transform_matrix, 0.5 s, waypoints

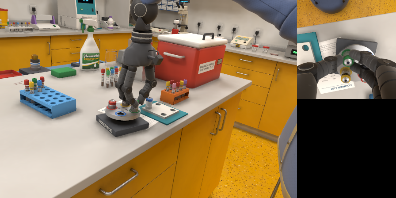R 601 -4 96, 0 0 -100, 44 90 0, 11, tips 0 -17 176, 15 15 177, -15 18 177. Base. Camera 298 658 380, 34 -87 -36, -91 -40 10
matrix: -0.899 0.438 -0.004 0.601 0.438 0.899 -0.003 -0.004 0.003 -0.005 -1.000 0.096; gripper: 0.011; thumb: 0.000 -0.017 0.176; index: 0.015 0.015 0.177; middle: -0.015 0.018 0.177
base: 0.000 0.000 0.000

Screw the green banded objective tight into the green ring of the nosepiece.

matrix: -0.743 0.669 -0.005 0.600 0.669 0.743 -0.004 -0.002 0.001 -0.006 -1.000 0.094; gripper: 0.000; thumb: 0.000 -0.002 0.170; index: 0.015 0.006 0.174; middle: -0.015 0.005 0.173
